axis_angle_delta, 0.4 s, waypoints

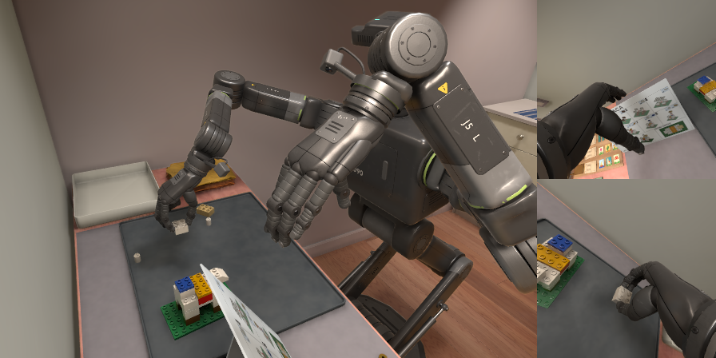R 573 -165 134, 0 1 -100, 100 -7 0, 26, tips 15 26 124, 23 67 125, 6 67 125, -10 43 56, -22 41 51. L 525 258 397, 0 0 -100, -100 0 0, 96, tips 15 12 123, 21 -106 124, 4 -106 125, -13 -107 122, -28 -104 102. Base. Camera 782 545 656, -48 -73 -48, -84 54 2

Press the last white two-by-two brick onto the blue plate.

right position: 4.1 11.9 1.6; rotation: 0.03 0.00 1.00 2.7; gripper: 1.1; thumb: 0.2 2.5 -0.9; index: -0.2 -1.4 -0.4; middle: -0.1 -1.3 -0.5; ring: 0.0 0.0 0.0; little: 0.0 0.0 0.0
left position: 0.0 0.1 0.0
base: 0.0 0.0 0.0
